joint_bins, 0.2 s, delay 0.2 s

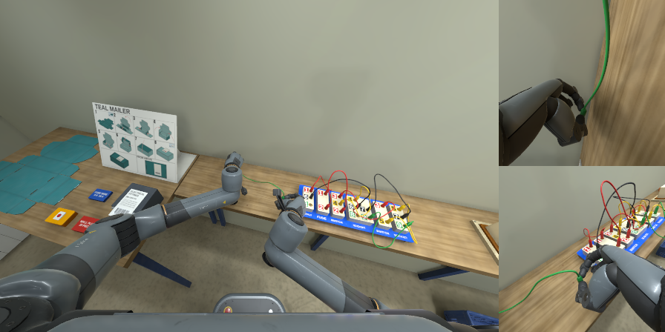R joints -5 30 -51 126 -34 -87 143, 452 -125 77, 63 34 -70, 33 -93 -16, 0, tips 17 36 108, 25 57 109, 6 45 63, -14 43 56. L joints 38 29 -67 81 -21 -59 46, 670 94 32, 50 51 -70, -83 51 -22, 0, tips 16 -37 107, 25 -58 109, 6 -45 65, -13 -41 58. Torso joints 720. Base. Head 0 48. Camera 129 0 623, 67 0 -74, 0 -100 0

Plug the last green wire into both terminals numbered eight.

132 131 135 138 138 122 119 0 128 128 128 128 128 128 128 128 128 128 128 128 122 122 142 144 127 108 146 1 128 129 129 128 127 129 128 127 128 128 128 128 128 128 128 128 128 128
